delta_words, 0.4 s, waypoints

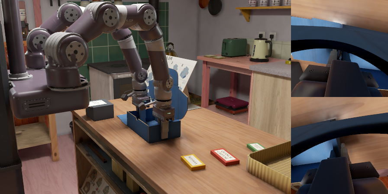R 67 488 1186, 0 100 0, 44 0 -90, 13. L -26 497 1388, 2 100 1, 44 0 -90, 18. Base. Camera 516, 0 26 96, 100 1 0

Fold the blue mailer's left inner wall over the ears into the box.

R right 0 tipaway 0 close 4 L left 2 up 55 tipleft 1 B500500500
